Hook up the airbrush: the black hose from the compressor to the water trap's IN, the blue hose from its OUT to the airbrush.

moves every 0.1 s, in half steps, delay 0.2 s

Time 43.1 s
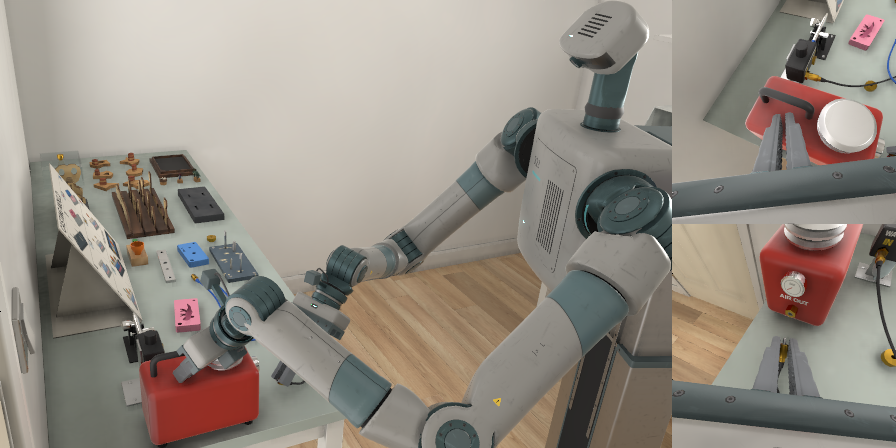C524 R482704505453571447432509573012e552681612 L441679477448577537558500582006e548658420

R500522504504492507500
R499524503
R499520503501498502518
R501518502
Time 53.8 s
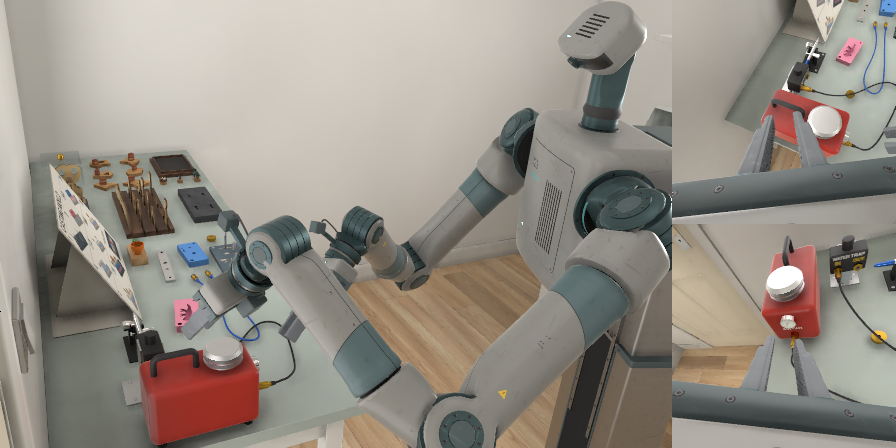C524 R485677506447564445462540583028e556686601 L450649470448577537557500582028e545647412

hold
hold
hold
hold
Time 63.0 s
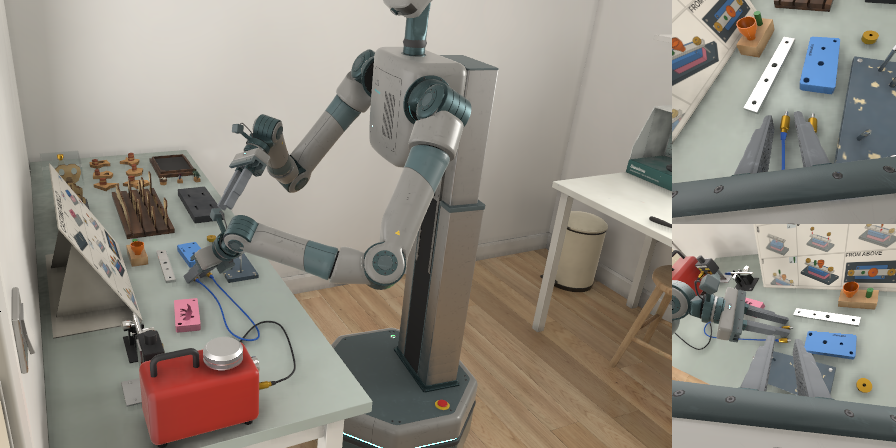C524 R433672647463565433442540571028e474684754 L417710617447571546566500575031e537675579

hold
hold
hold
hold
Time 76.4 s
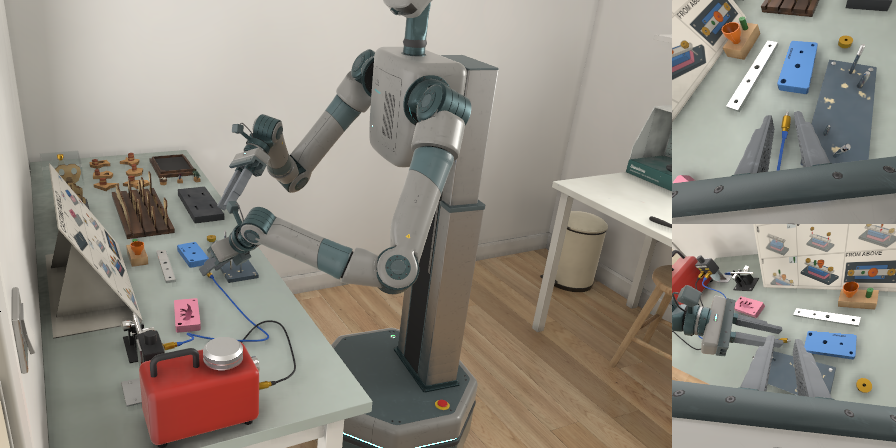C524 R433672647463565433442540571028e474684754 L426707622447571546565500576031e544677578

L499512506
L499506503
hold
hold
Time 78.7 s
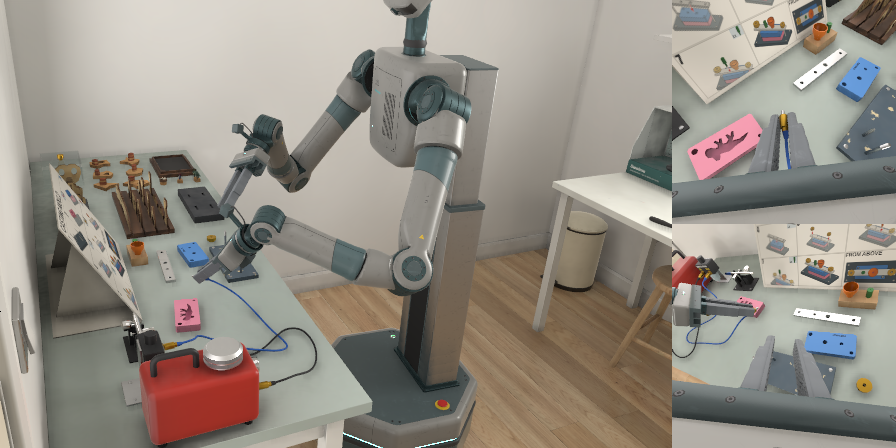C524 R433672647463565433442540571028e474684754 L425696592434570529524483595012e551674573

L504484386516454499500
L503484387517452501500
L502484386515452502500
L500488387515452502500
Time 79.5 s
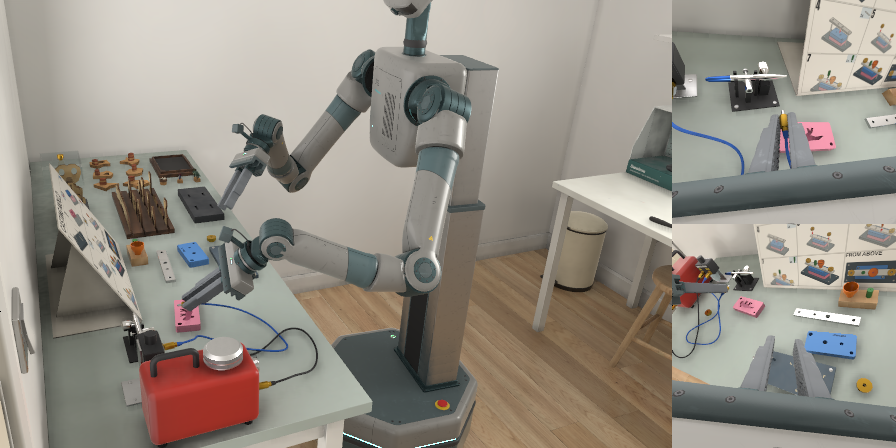C524 R433672647463565433442540571028e474684754 L425692554425566505474464590012e554674571

L483526468504486502500
L487518487
hold
hold
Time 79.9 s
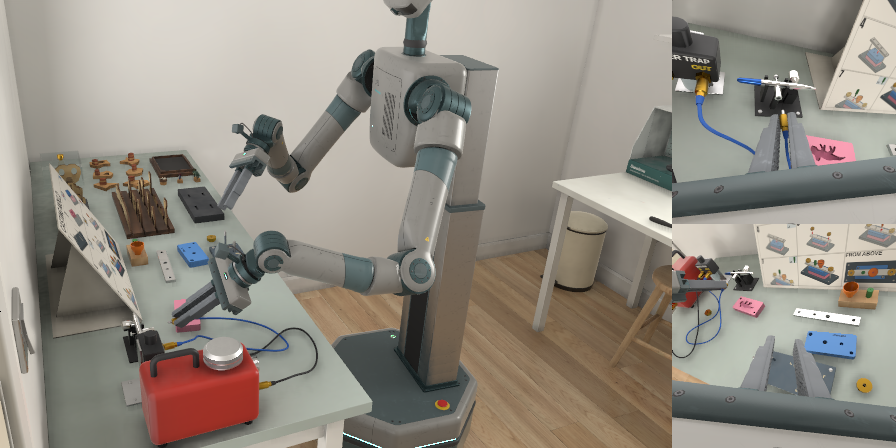C524 R433672647463565433442540571028e474684754 L422697544424565498463460583012e552675573

hold
L502498503
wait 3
L502496503
hold
hold
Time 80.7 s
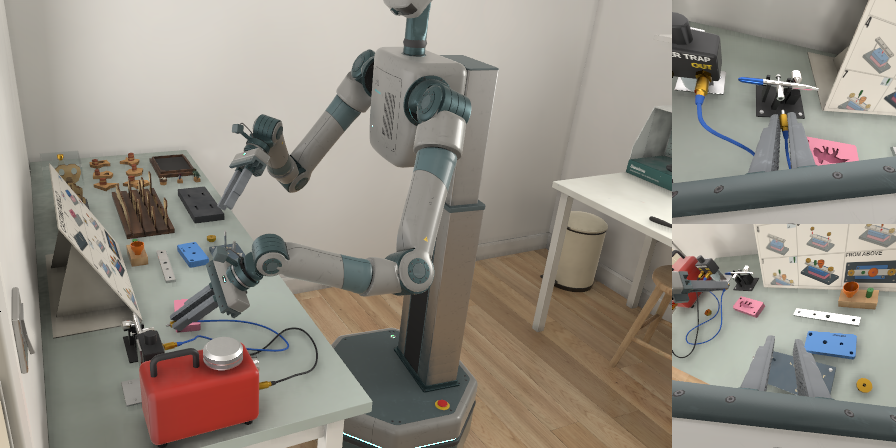C524 R433672647463565433442540571028e474684754 L422698544424565497462459583012e551675573

L493500500
L485504498
L478506495
L478504495498498501500
L482500495
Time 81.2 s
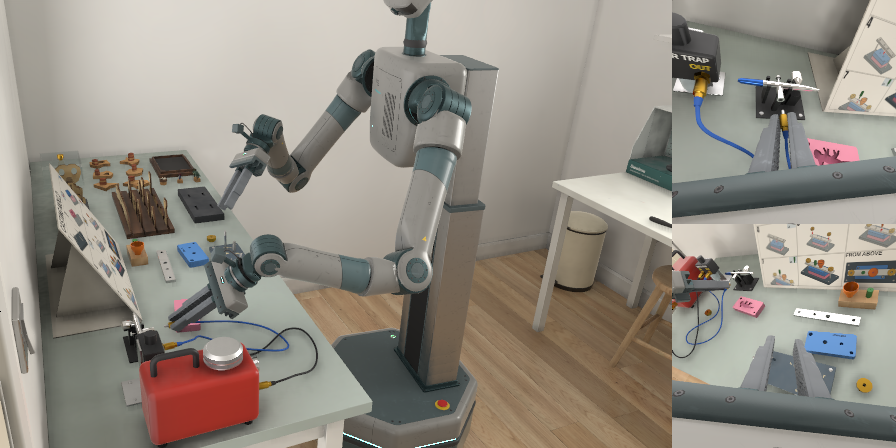C524 R433672647463565433442540571028e474684754 L420698543424565497462459583012e550675573

L485498495
L488496496
L488496496
L486494497
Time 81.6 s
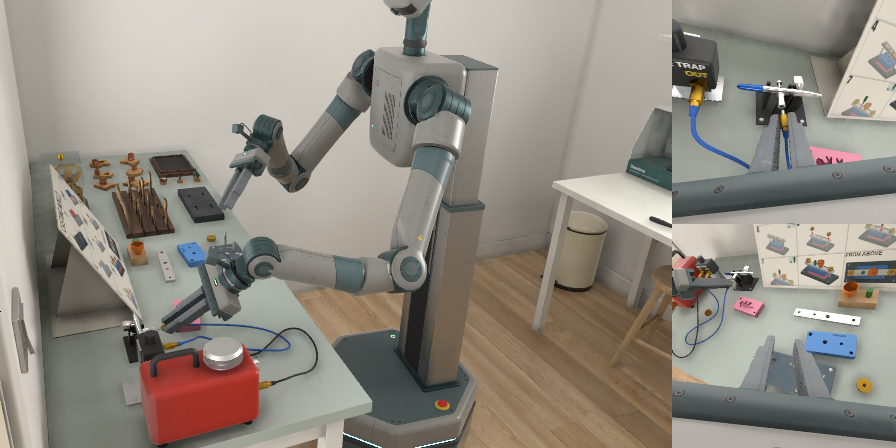C524 R433672647463565433442540571028e474684754 L417699542424565496462460583012e547674574

L486494497
L486494497
L484494493
L479494492
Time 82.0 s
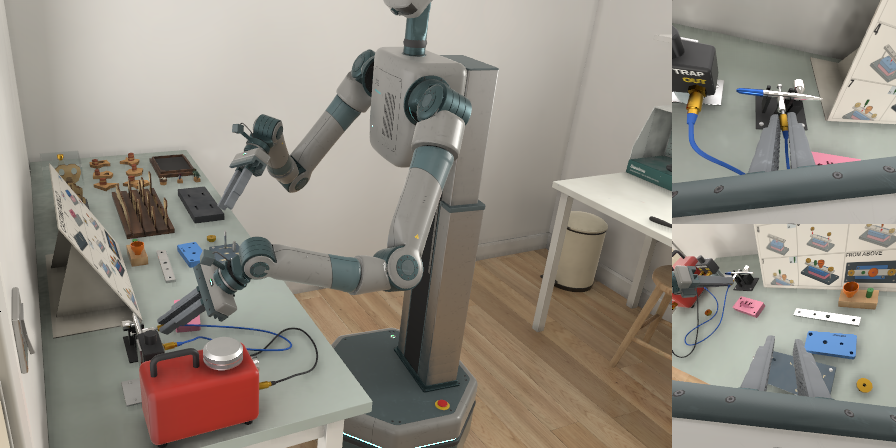C524 R433672647463565433442540571028e474684754 L415699541424565497462460583012e544673574

L476494492
L476492492
L473492491
L472492489
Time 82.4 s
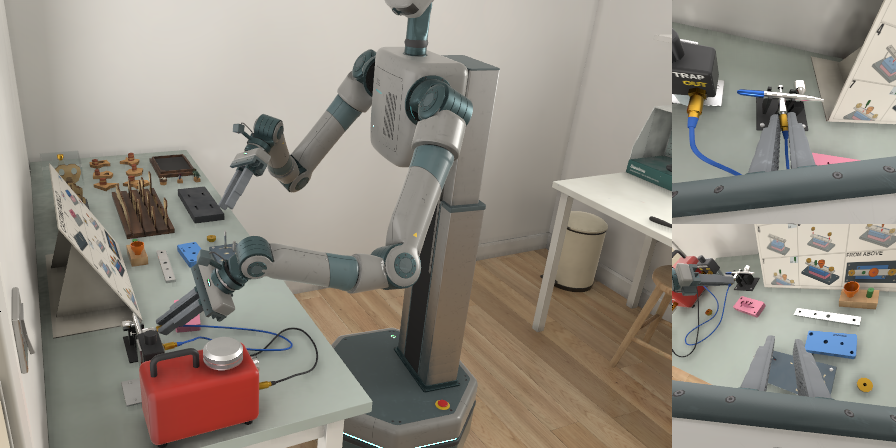C524 R434672647463565433442540571028e474684754 L415699541425567497461460583012e542672573

hold
L473492491
hold
hold
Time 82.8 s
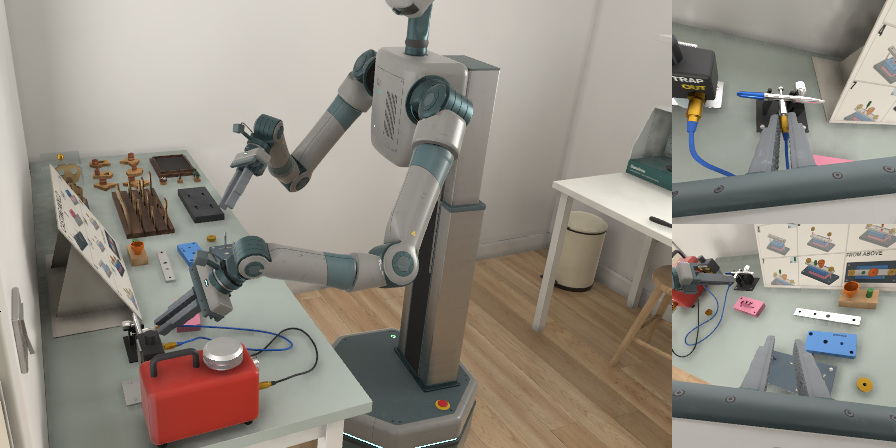C524 R434672647463565433442540571028e474684754 L414699540426567498461460583012e541671573

hold
L481492496
hold
L485492498
L491494501
L500496504e505512511
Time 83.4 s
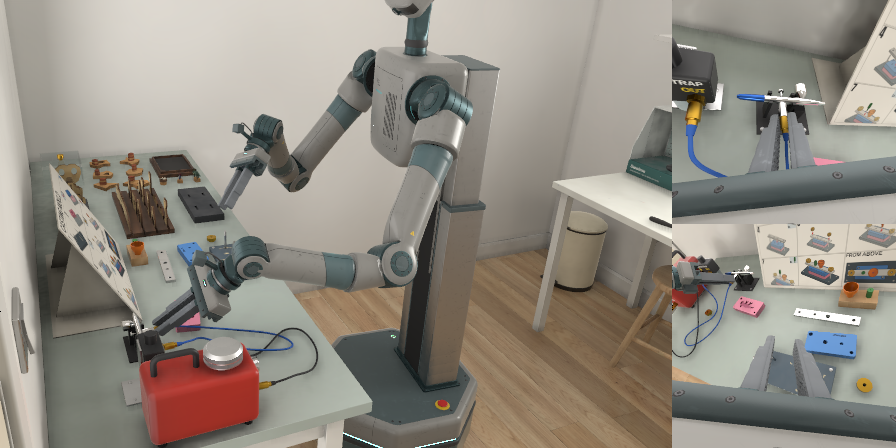C524 R433672647463565433442540571028e474684754 L413699540426567497461460583012e540671573

L507496507
L508496509
hold
hold
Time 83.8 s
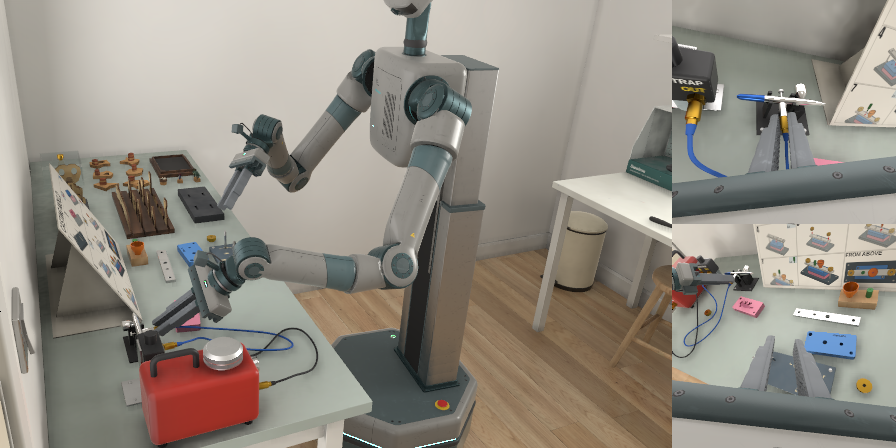C524 R433673647463565433442540571028e474684754 L413699540424565496461460583012e541672574

L506496506
hold
L508496505
L502496503500500500500
hold
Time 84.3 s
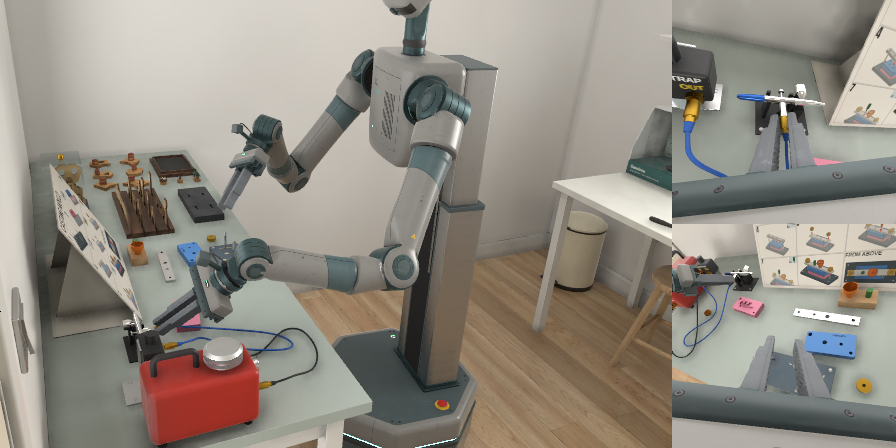C524 R433673647463565433442540571028e474684754 L413699541424564496462460583012e542673575

hold
hold
L501496502
hold
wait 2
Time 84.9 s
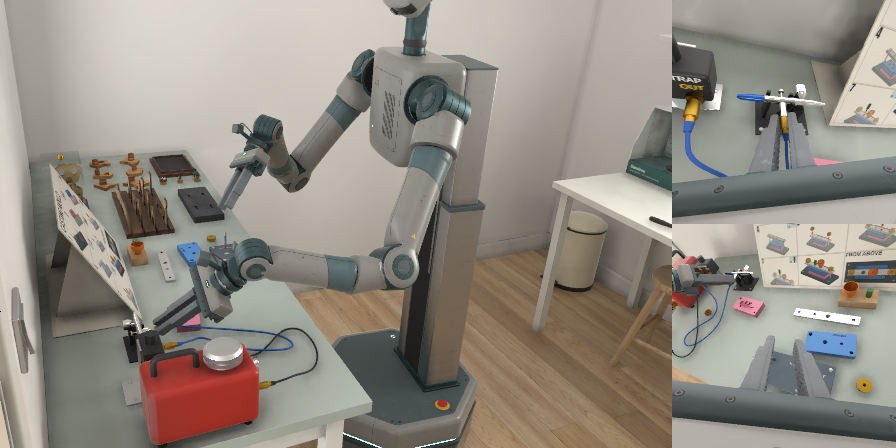C524 R433672647463565433442540571028e474684754 L413699540423564496462460583012e542673575

L502496503498500501516
hold
hold
L501498502500500500500
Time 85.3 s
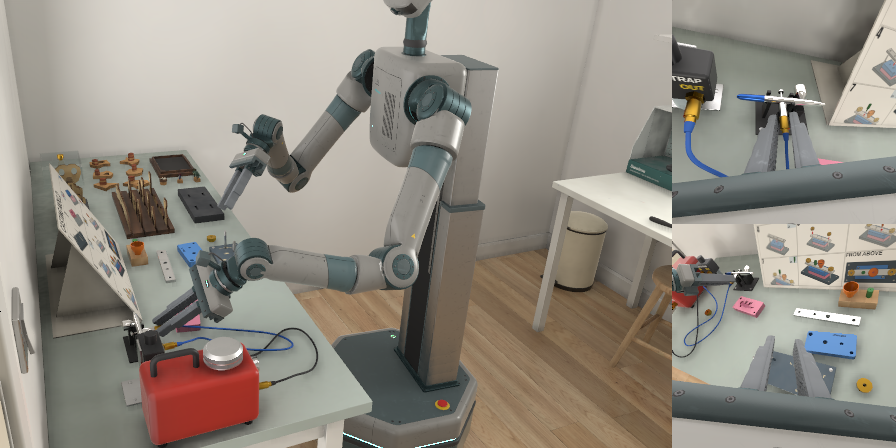C524 R433672647463565433442540571028e474684754 L413699540424564496462460583028e542673575

hold
L508490502502500499500
L519476504
L535452507
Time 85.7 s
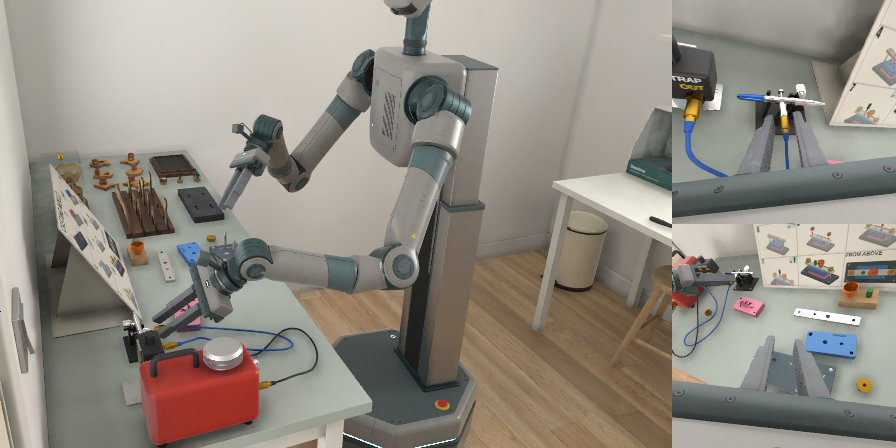C524 R433672647463565433442540571028e474684754 L413699540424564496462460583028e542673575

L546432509
L551412510
L553402514
L548400517
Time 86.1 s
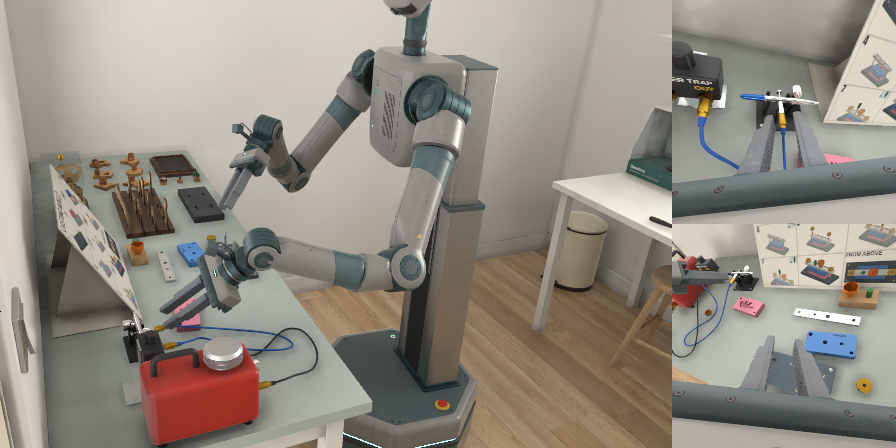C524 R433672647463565433442540571028e474684754 L418691541424565496462460583028e546672572

L543410520
L534426516
L525446513
L515464509
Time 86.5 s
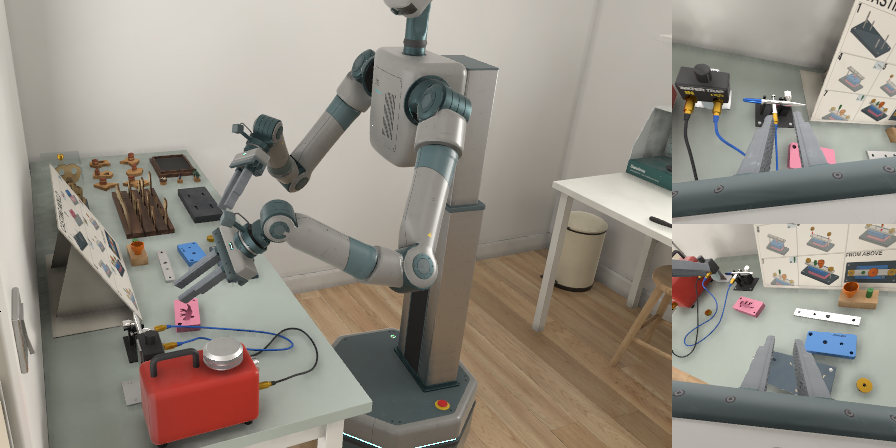C524 R433672647463565433442540571028e474684754 L426676544424565496461460583028e551670567

hold
hold
hold
hold
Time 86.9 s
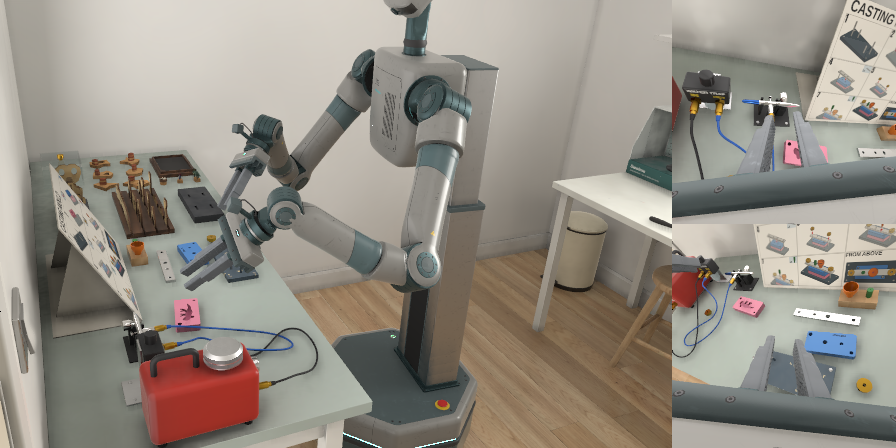C524 R433672647463565433442540571028e474684754 L429671545424565496462460583028e553668565

hold
hold
hold
hold
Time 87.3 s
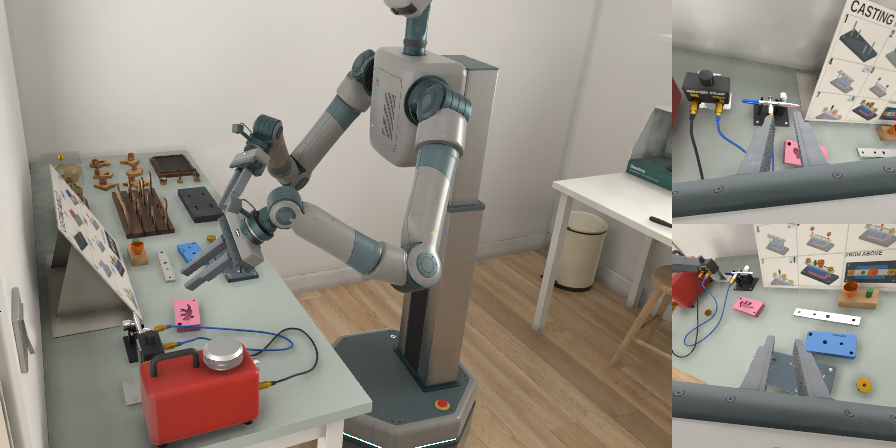C524 R433672647463565433442540571028e474684754 L429671545424565496462460583028e553668565

hold
hold
hold
